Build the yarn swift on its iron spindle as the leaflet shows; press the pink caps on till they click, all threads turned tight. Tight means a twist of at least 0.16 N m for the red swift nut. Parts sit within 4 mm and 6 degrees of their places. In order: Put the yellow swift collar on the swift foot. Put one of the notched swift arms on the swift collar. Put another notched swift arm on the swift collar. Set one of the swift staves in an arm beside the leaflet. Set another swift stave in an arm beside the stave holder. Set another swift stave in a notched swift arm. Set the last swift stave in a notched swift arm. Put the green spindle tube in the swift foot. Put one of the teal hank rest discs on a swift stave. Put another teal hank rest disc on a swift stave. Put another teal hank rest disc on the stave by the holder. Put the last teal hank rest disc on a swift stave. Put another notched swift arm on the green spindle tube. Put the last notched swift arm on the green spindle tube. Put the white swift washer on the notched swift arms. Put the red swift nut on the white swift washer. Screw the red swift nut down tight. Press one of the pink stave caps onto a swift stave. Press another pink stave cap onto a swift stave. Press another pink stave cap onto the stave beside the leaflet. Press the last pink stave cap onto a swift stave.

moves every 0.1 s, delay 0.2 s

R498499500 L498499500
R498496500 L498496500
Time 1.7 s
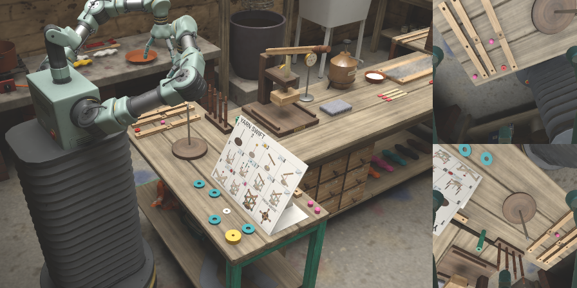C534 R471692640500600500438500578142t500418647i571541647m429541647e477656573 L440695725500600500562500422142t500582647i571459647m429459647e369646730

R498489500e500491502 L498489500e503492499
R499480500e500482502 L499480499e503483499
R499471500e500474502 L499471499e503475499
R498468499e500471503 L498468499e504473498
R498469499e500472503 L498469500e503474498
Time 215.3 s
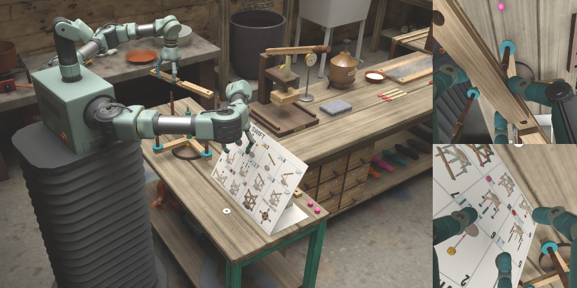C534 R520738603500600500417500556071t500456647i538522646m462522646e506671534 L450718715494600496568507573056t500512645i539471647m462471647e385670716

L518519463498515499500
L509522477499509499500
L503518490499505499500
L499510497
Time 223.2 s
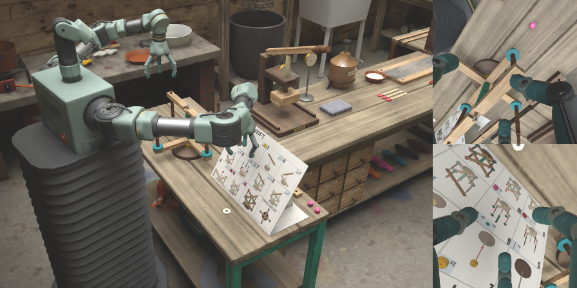C534 R524739599499600500427500569071t500456647i538522646m462522646e505672531 L432710717496600497469502595082t500515647i556467647m443467646e365670723

L462500526502460500500
L459501527502461499500
L457502529502462499500e462505503
L457503530502465499500e462503501
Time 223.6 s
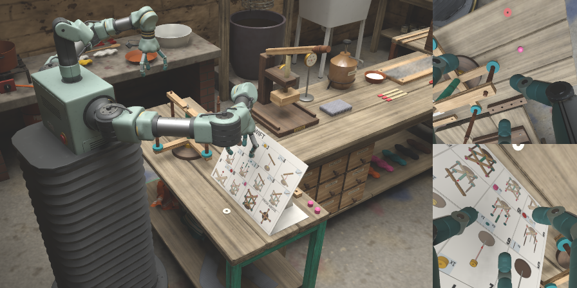C534 R524739599499600500427500569071t500456647i538522646m462522646e505673531 L420710726498600498428500570082t500515647i556467647m443467646e351672725

L459503528501470500500
L465504524501477500500
L473502518500484500500
L484500511
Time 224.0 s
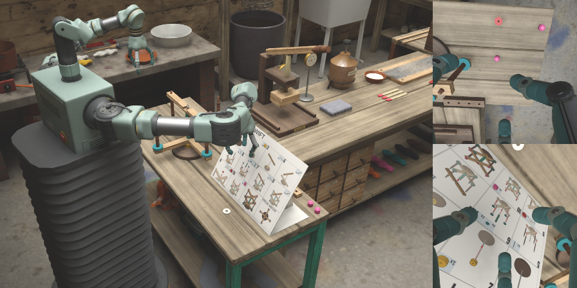C534 R524739599499600500427500569071t500456647i538522646m462522646e505672531 L405712736499600499406500535082t500515647i556467647m443467646e338673725

L492500504
L498499500501499500500
hold
hold
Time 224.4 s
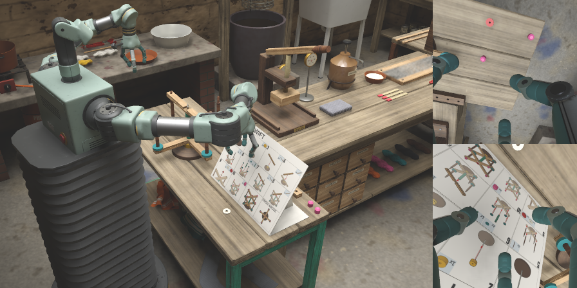C534 R524738599499600500427500569071t500456647i538522646m462522646e505672531 L400713740500600499403500525082t500515647i556467647m443467646e334674725

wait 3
R500499499
R500499498 L500499498
hold
hold
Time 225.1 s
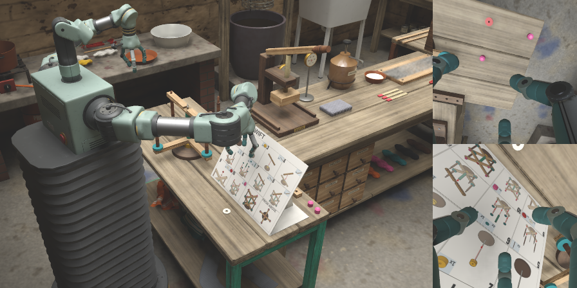C534 R524738599499600500427500569071t500456647i538522646m462522646e505672531 L400713740500600500403500525082t500515647i556467647m443467646e334674725

hold
hold
B500498500
B498493498
B496486496
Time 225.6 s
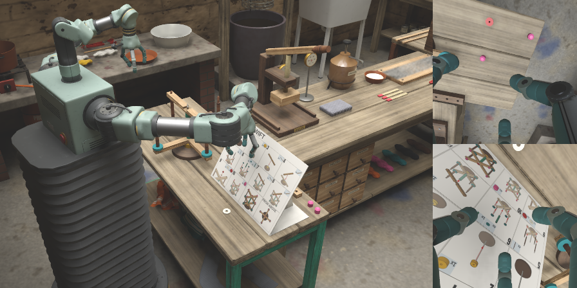C534 R524739599499600500427500569071t500456647i538522646m462522646e505672531 L400713740500600500403500525082t500515647i556467647m443467646e335674725

B494478493
B493470491
B491462489
B489456487
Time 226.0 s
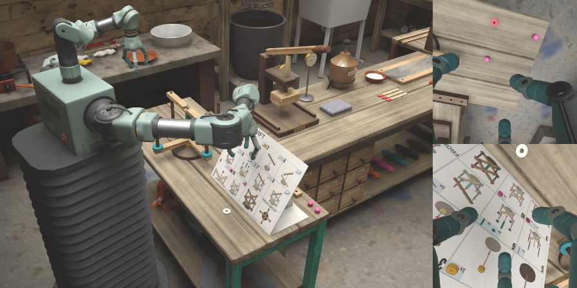C534 R527738591500600499428500570071t500456647i538522646m462522646e508672520 L405713734500600499403500526082t500515647i556467647m443467646e341674717

B488451485
B487446483
B485441482
B484438481
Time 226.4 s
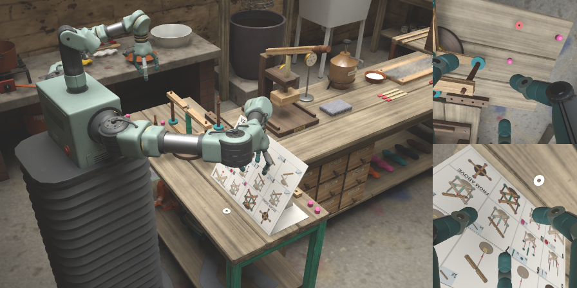C534 R537739566499600500431500573071t500456647i538522646m462522646e515672495 L421713714500600500405500530082t500515647i556467647m443467646e357674699

B484435480
B483433480
B483432480
B483432479
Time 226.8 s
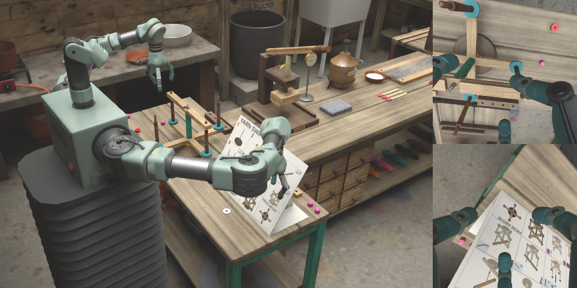C534 R548738531500600500436500577071t500456647i538522646m462522646e522672461 L441713685500600500407500536082t500515647i556467647m443467646e376674674

B483433479
R499499500 B483435480
B484437481
B485441482
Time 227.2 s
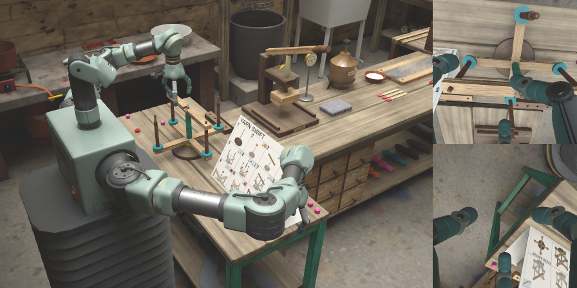C534 R558739492499600500441500581071t500456647i538522646m462522646e527672425 L461713653499600500409499541082t500515647i556467647m443467646e395674647

B486445484
B488450485
B490456487
B491463489
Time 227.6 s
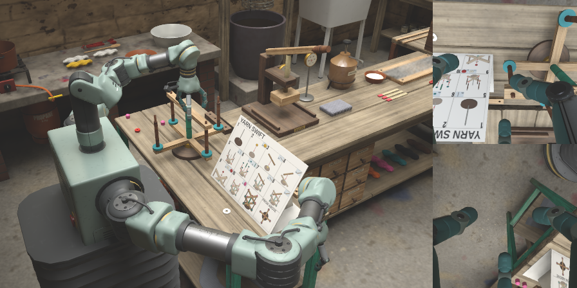C534 R564739459499600500445499584071t500456647i538522646m462522646e530672395 L476712625499600500411499546082t500515647i556467647m443467646e409674623

B492470491
B494477493
B496484495
B498492497
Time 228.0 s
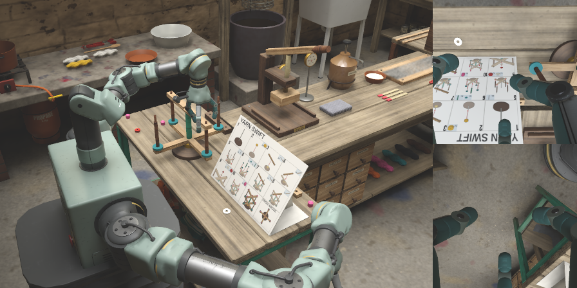C534 R567739439499600500448499585071t500456647i538522646m462522646e531672378 L484712608499600500413499549082t500515647i556467647m443467646e417674610

B500497501
B502496507
B503491514
B503486521
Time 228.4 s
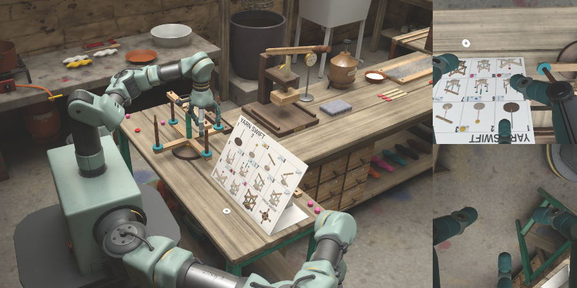C534 R568739436499600500448500585071t500456647i538522646m462522646e533672376 L485713604499600500413500549082t500515647i556467647m443467646e417674607

B504481527
B506476533
B507472540
B508469546
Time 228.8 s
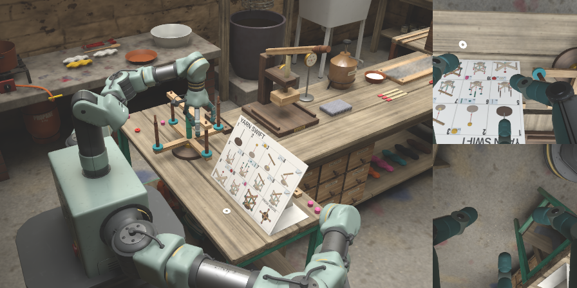C534 R574738441500600500442500582071t500456647i538522646m462522646e544673379 L480713604500600500410500543082t500515647i556467647m443467646e412674600

B510465552
B511461557
B512458562
B513455566
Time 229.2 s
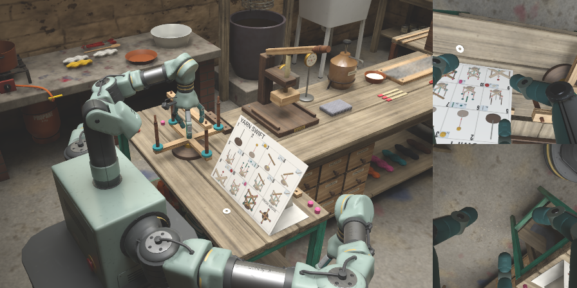C534 R585738453500600500431500572071t500456647i538522646m462522646e566672388 L469713600500600500404500530082t500515647i556467647m443467646e401674586

B514452570
B514450574
B515448577
B516446579
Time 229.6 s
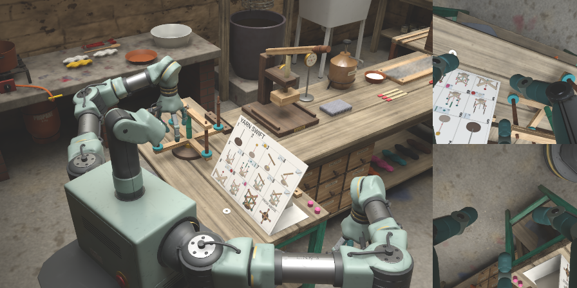C534 R599738472500600500418500557071t500456647i538522646m462522646e594672405 L455713593500600500400500509082t500515647i556467647m443467646e391674564

B517445581
B517444583
B517443584
B517443585
